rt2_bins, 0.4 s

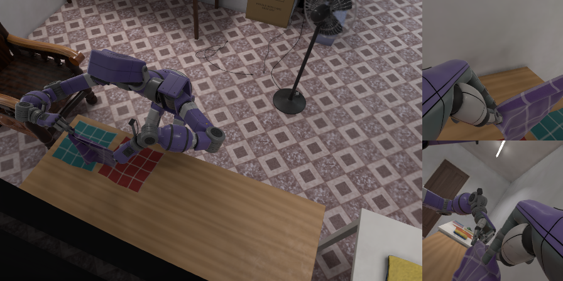R 474 -106 1122, -6 74 -67, -5 67 74, 0, tips 5 52 120, 20 35 119, 6 47 62, -10 43 56. L 471 115 1082, -8 -64 -76, -99 12 0, 0, tips 15 -40 126, 17 -51 125, 7 -45 63, -10 -44 56. Base. Camera 826 741 2184, -47 -22 -86, -44 90 1

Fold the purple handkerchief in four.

0 125 126 117 129 128 122 255 128 128 128 128 128 128 128 128 128 128 128 128 126 130 146 143 125 131 254 128 128 128 128 128 128 128 128 128 128 128 128 128 128 128
